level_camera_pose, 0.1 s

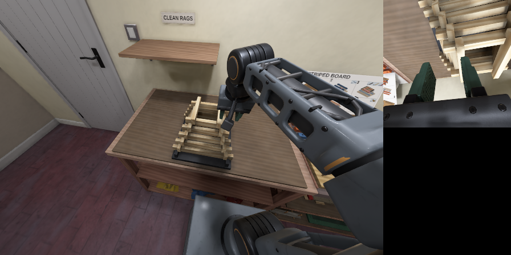R 130 294 328, 5 97 25, -98 0 21, 42. Base. Camera 1398, 0 74 67, 100 0 0
R533573332505597525402500521042 B500500500

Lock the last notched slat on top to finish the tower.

B470500501
